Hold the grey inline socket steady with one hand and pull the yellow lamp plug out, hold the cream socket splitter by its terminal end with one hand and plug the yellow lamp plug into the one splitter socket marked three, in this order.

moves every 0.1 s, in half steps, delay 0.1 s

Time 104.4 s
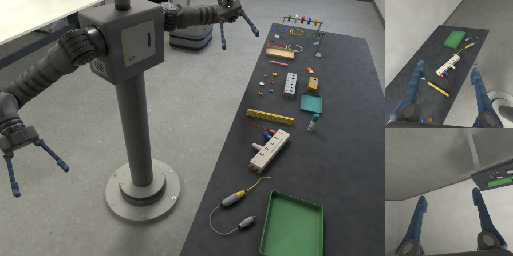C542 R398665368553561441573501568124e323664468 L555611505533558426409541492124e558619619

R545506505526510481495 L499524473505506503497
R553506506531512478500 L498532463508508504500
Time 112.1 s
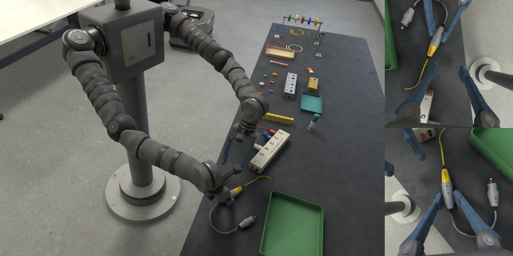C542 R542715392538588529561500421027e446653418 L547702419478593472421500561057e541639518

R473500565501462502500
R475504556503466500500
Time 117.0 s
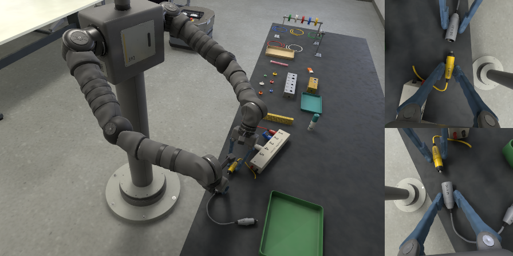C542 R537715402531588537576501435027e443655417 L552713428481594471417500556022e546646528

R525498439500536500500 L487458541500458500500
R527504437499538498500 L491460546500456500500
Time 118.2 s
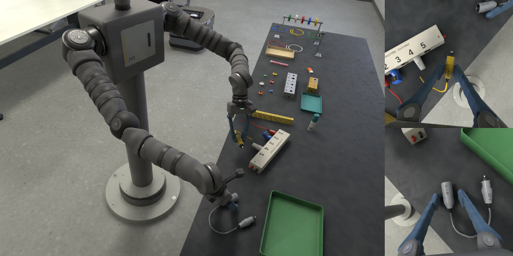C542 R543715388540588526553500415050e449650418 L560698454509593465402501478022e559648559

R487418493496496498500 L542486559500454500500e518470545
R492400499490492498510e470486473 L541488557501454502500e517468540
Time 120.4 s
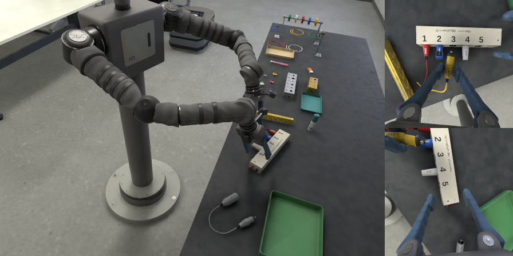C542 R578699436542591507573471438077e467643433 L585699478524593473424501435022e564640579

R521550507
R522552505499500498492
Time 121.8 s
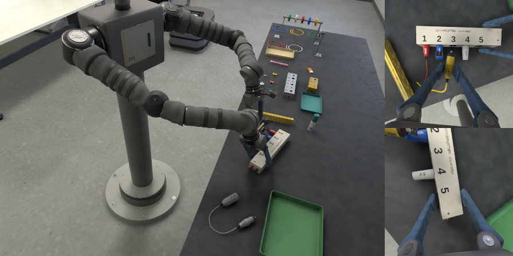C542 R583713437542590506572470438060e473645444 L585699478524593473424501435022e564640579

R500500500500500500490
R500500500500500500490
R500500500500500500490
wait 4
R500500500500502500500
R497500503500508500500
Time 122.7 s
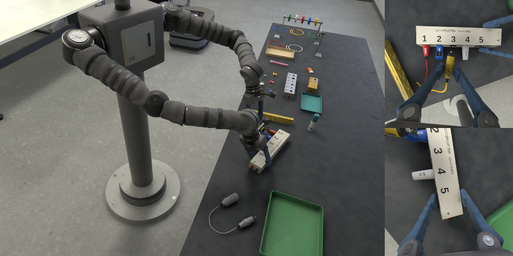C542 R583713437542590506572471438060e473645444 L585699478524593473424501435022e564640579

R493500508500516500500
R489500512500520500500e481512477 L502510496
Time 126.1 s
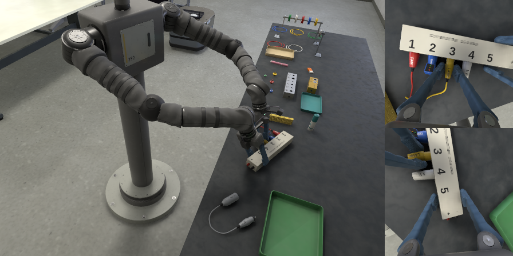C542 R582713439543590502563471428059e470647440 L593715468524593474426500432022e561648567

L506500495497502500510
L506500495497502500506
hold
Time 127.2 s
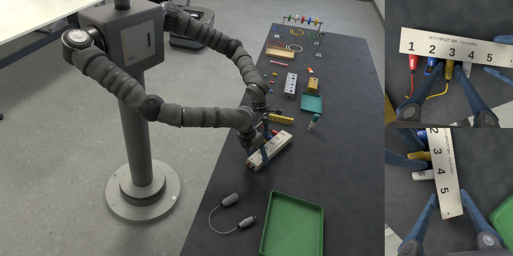C542 R582713439543590502565471430059e470647440 L593714468524593472426500433028e561648568

hold
L502502499500500500472
hold
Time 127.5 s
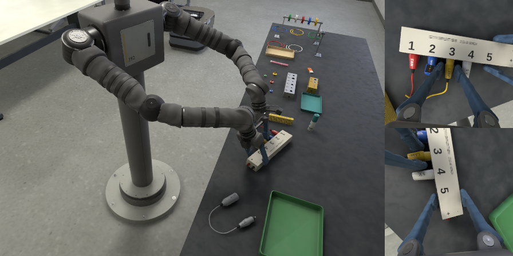C542 R582713439543590502565471430059e470647440 L592714469524593472426500433028e561648568

hold
hold
hold
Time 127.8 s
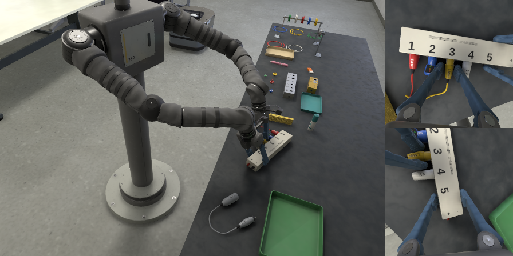C542 R582713439543590502565471430059e470647440 L592715469524593472426500433024e561648568

hold
R496526501498492501500 L503500497
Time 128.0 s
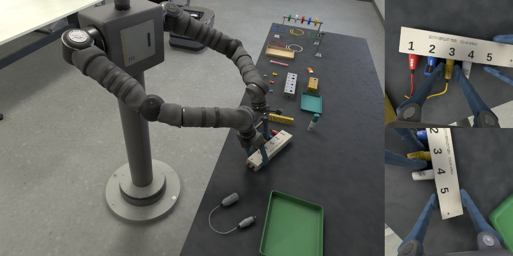C542 R582713439543590502565471430059e470647440 L592715469524593472426499433022e561648568

R491526502498480501500 L506498495
R490526503498470501500 L508498491
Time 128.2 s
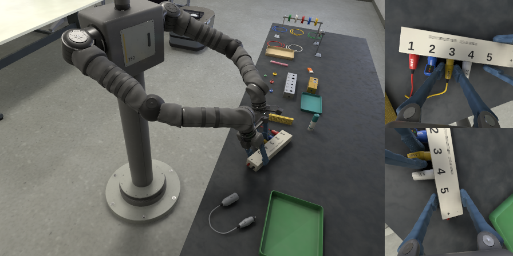C542 R582713439543590503565471430059e470647440 L592715469524593472426499433022e561648568

R485526504496460501500 L513498487
R485526507494458502490 L516498485
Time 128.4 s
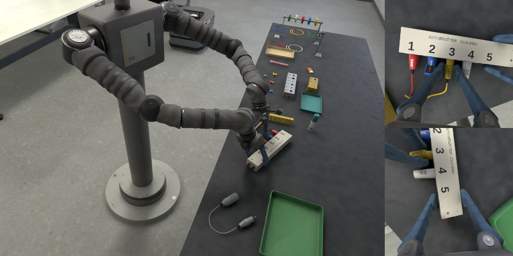C542 R581713439544590507569471434061e470647439 L592714469524593473426499433022e561648568

R486524508494460502490 L519498482
R488524510495464504490 L519496479499500498500
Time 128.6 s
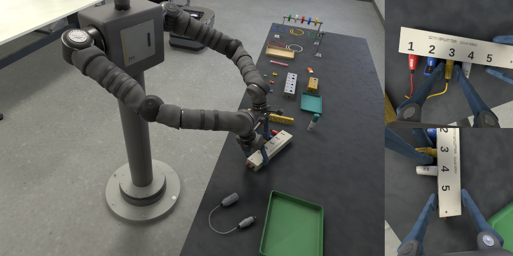C542 R581713439544589510575470441064e470647439 L593715468523593473426499433022e561648567

R486526511495468504490 L519496479
R487526513495472504490 L518496481
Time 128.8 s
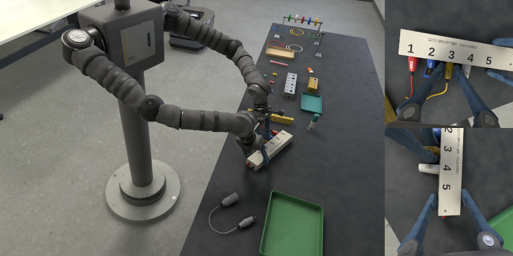C542 R580713439543589513578470445066e470647439 L594714467523594473426499433022e561648566

R487526513494476505490 L516498482
L515498483
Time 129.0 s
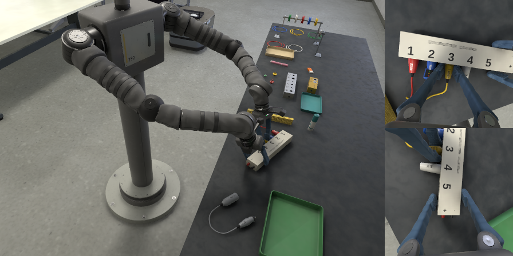C542 R580713438543589515580470447066e470646438 L595714466523594474426499432022e561647565

R488526514494480505500
R491526515494488505500 L511498488
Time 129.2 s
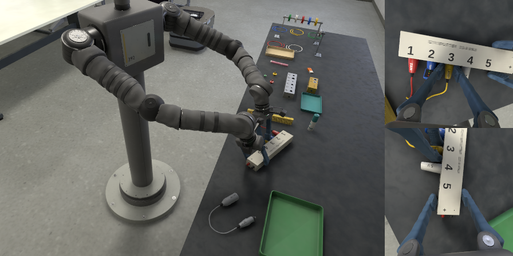C542 R580713438543589515580470448067e470646439 L595714466523594474426499433022e560647564

R496526514494504505500 L507498492
R499522511494520505500 L502500496
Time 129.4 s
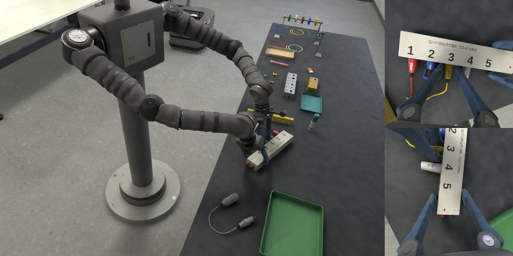C542 R580713438543589514580470448067e470646438 L595714466523594473426499433022e560647564

R503516510498532504500 L498500501
R505510509500536500500 L494500505
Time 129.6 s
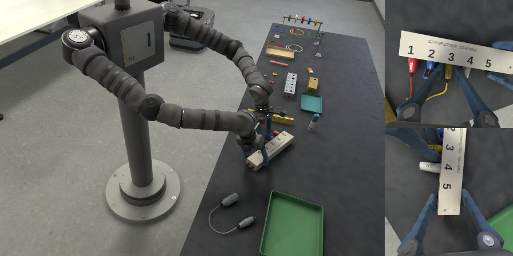C542 R580713438541591509577470443066e470646439 L595714466524593473425500433022e561647564

R507504505502528499490 L494502505
R505502503502518499490 L494502505
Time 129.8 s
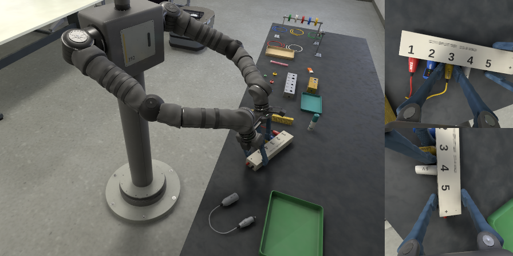C542 R580713439542591504570471435062e470646439 L595714466525593473426500433022e561647565

R504502502500510497490
R503502500500504497490
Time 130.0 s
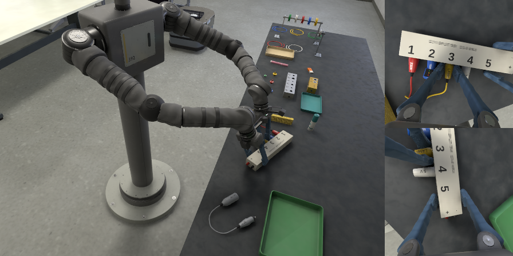C542 R581713439542591503567471431061e470647439 L595714467525593473426500432022e561648566

R503502500499502498490
R503502500499500498490
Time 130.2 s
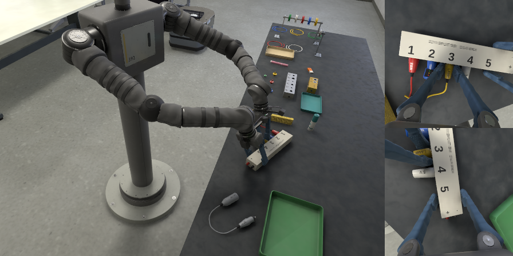C542 R581713439542591502566471431060e470647439 L595714467525593472426500432022e561648566

hold
hold
hold
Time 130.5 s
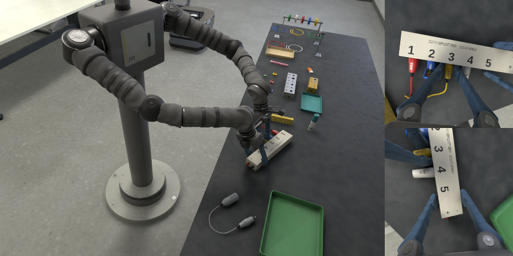C542 R581713439542591502566471431060e470647439 L595714467525593473426500432022e561648566

L497502500501502502510
L497502500501502502508
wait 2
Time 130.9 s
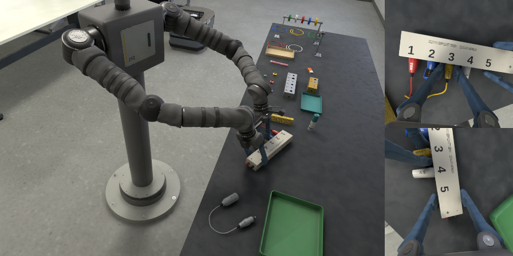C542 R581713439542591502566471431060e470647439 L595714467525593473426500432022e561648566

hold
R502502499 L500500500500500500500
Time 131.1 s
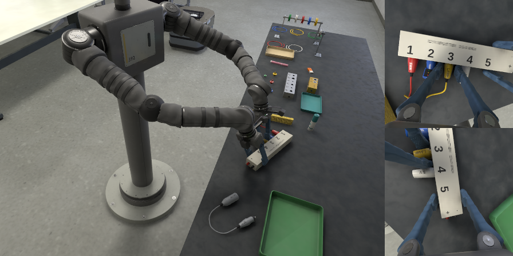C542 R581713439543590502566470431060e470647439 L594714467524593473426500433030e561648566

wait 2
L500500503
L496500508
L495502509
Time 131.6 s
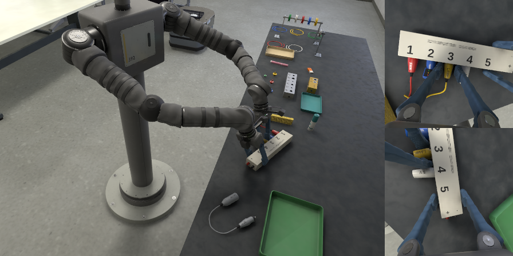C542 R581713439542591502566470431060e470647439 L594714467524593473426500433030e561648566

L495502509
hold
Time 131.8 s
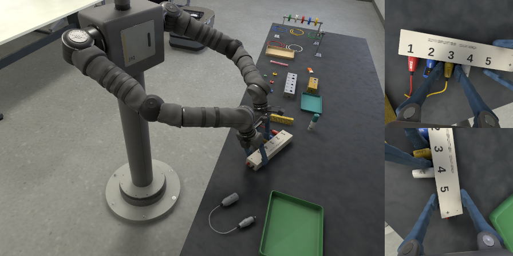C542 R581713439543590502566470431060e470647439 L594714468524593473426500433030e561648567

hold
hold
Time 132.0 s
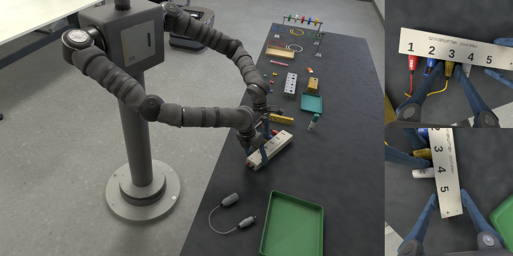C542 R581713439542591502566470431060e470647439 L593715468524593473426500433030e561648568

L500500500500500500470
hold
hold
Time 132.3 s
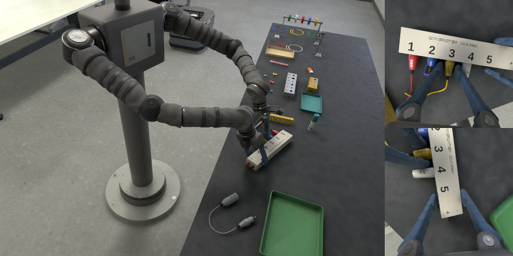C542 R581713439542591502566470431059e470647439 L593715468524593473426500433030e561648568

hold
hold
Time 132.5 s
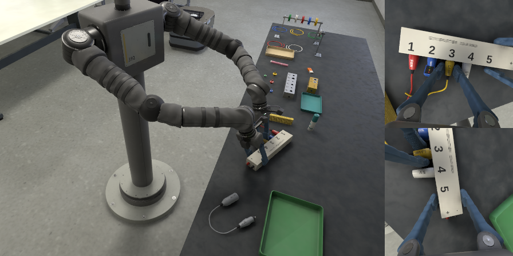C542 R581713439543590502566470431059e470647439 L593715468524593473426500433021e561648568

hold
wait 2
R498514501500490500500 L503498495
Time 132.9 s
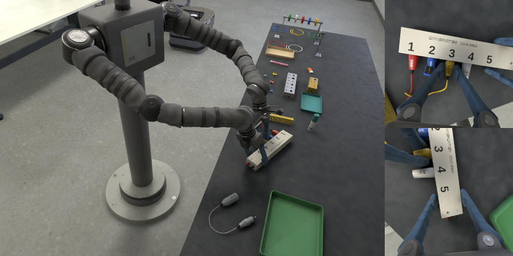C542 R581713439542591502566470431059e470647439 L593715468524593473426500433020e561648568

R494522502500478500500 L510498490
R491524505500466500500 L513496487
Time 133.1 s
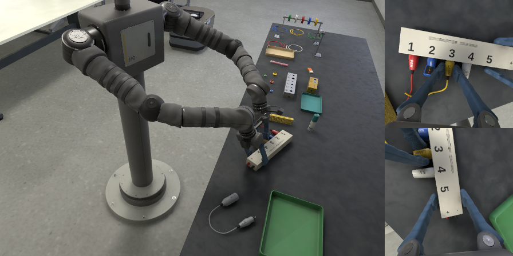C542 R581713439543590503567471432060e470647439 L593715468524593473426500432020e561648568

R486524508498458501500 L516496485
R485524510496452501490 L517496483
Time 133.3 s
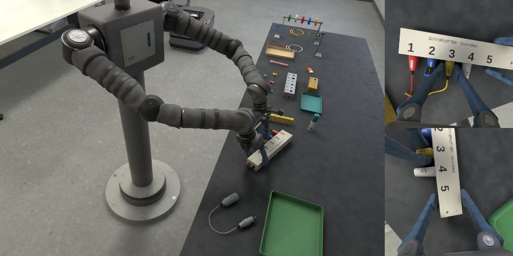C542 R581713439543590507571471436061e470647439 L593715468523594473426499433020e561648567

R483524511494452502490 L514496486
R484524513494462502490
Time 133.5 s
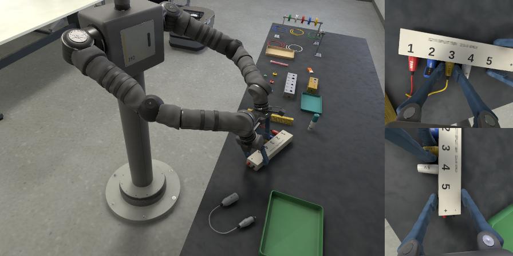C542 R580713439543589512577470443064e470647438 L594715468523594474426499433020e561647566

R488524514495474504490
R493526513495494504490 L507496489
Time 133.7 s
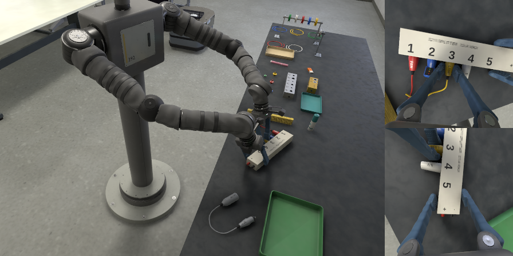C542 R580713438543589514580470448066e469646438 L594715468523594474426500433020e561647566

R497524513494512505490 L502496493
R502520512495526504500 L499496498
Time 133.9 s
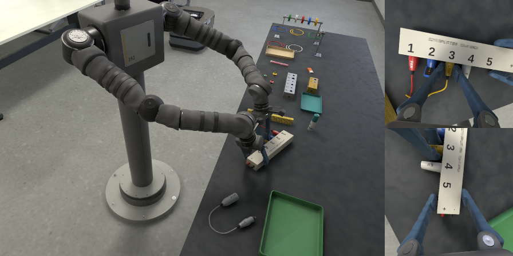C542 R580713438543589513579470447066e469646438 L595715467524594474426500433020e561647566

R503514510498536504500 L494498502
R506508508500534500500 L493498503
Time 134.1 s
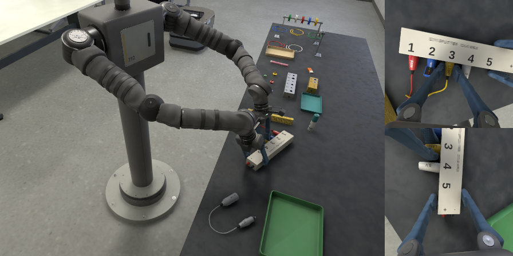C542 R580713439542591508575471441064e470646438 L594715467524593474426500433020e561647566

R508502507500526497490 L494500505
R507500502500516497490 L493500503
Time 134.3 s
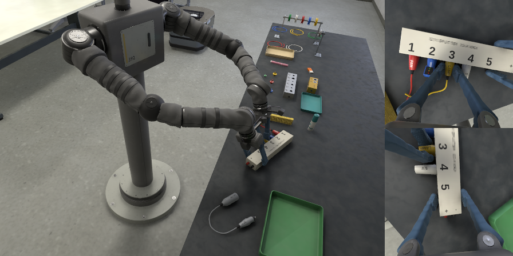C542 R580713439541591504569471434061e470646439 L594715468525593473426500432020e561648567

R506500501500508497490
R503500500500502497490
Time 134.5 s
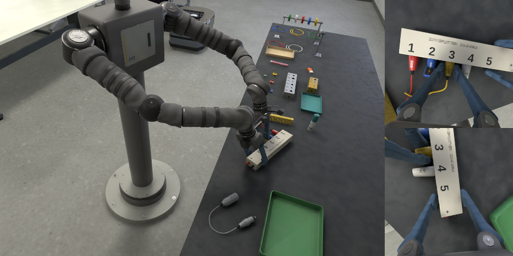C542 R580713439542591502566471431060e470646439 L594715468525593473427500432020e561648567

R503500500500500497490 L497500500
hold
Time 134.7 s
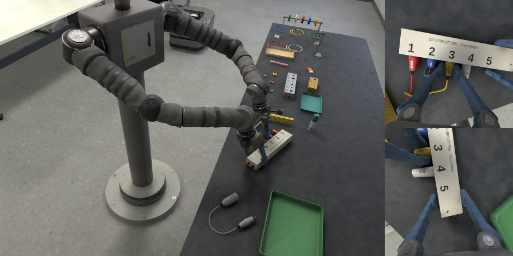C542 R581713440542591502566471431059e470646439 L594715468525593473427500432020e561648568

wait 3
R503502500500500497511 L497500500500502500510
hold
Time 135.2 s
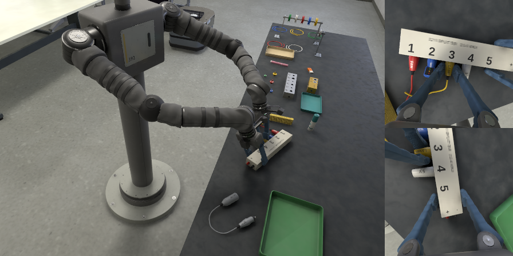C542 R581713440542591502566471431059e470647439 L594715468525593473426500432020e561648568

hold
hold
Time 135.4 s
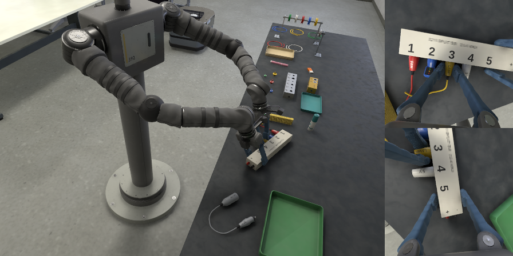C542 R581713439543590502566471431059e470647439 L593714468525593473426500432027e561648568

R501502502500502500500 L500500500
hold
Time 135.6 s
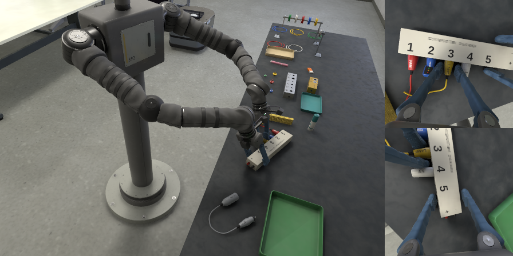C542 R581713439543590502566470431070e470647439 L593715468525593473426500433030e561648568

hold
hold
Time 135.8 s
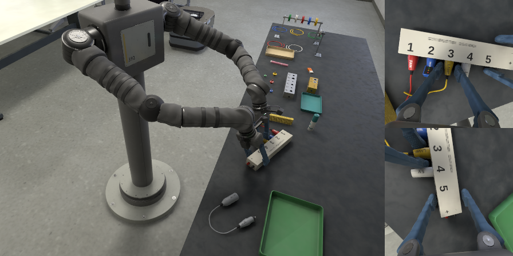C542 R581713439543590502565470431070e470647439 L593714468525593473426500433030e561648568

R494492502500502500504 L498488504
R484470503500504500500 L492466509
R472438500500506500510 L481436521
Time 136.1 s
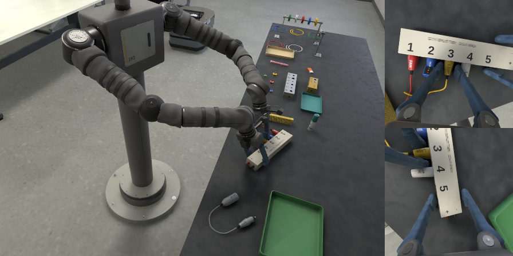C542 R581713439543590502565470430070e470647439 L593714468524593473426500433030e561647568

R460406499 L468412534
R455398498500504500505 L464406542500500500530
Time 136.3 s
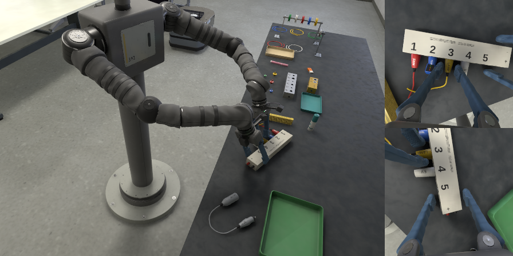C542 R579708439543590501564470429080e467646435 L592710470525593473426500433030e562645570

R458408498 L464416542
R469434499501500502500 L473440530
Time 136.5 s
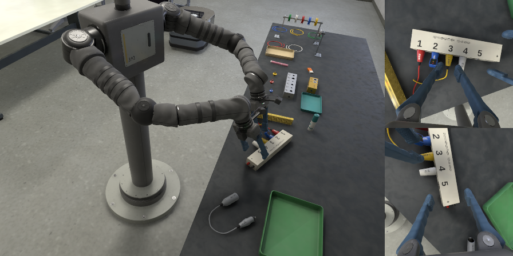C542 R575700439543590500563469429085e464643429 L589701473525593472426500433030e564641574

R483464501 L484468518
R493486501
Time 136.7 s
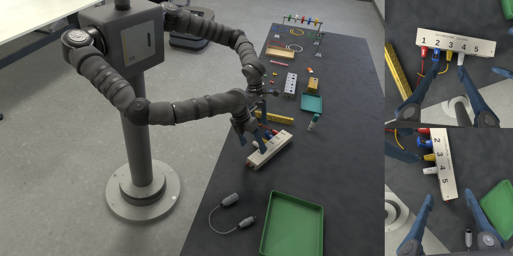C542 R572693439544590499563469428085e461640425 L586695476525593472426500433060e565638578

L498498501
L500500500501500502500
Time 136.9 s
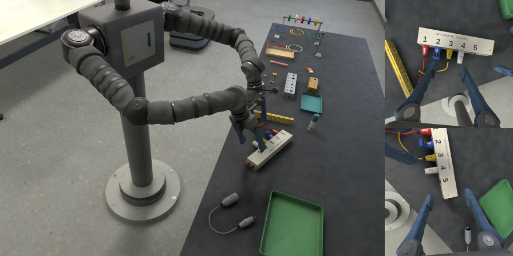C542 R571691439543590500563470428085e461639424 L585694477525593472426500433060e565637578

hold
hold
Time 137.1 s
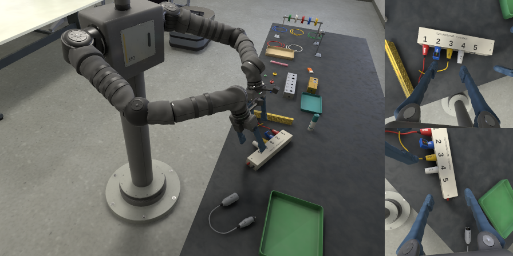C542 R571691439543590500563470428085e461639424 L585694477525593473426500433060e565637578

hold
hold
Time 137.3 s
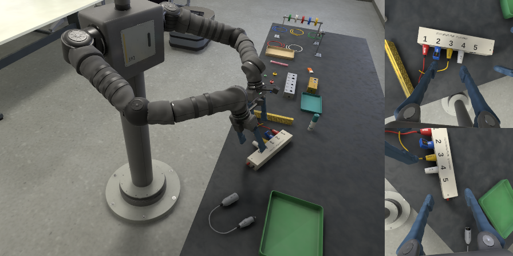C542 R571691439543590500563470428085e461639424 L585694477524593473426500433060e565637578

hold
hold
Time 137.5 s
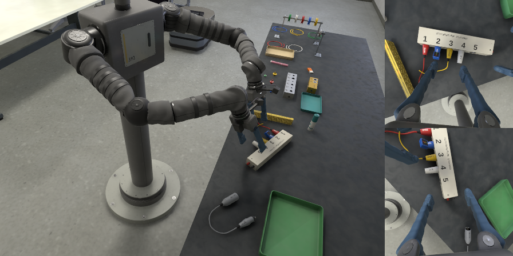C542 R571691439543590500563470428085e461639424 L585694477524593473426500433060e565637578

hold
hold
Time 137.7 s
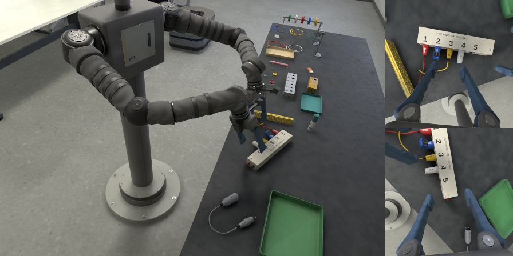C542 R571691439543590500563470428085e461639424 L585694477524593473426500433060e565637578

hold
hold
